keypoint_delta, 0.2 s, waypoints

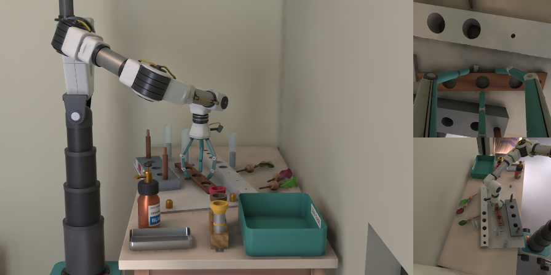R -25 670 2185, -2 100 5, -10 5 -99, 73, tips 0 -43 199, 38 22 200, -37 22 200. Base. Camera 705, 0 24 97, 100 0 0

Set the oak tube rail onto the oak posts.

R500508500499500489501499510t500504500i495497499m505497500 B500500500
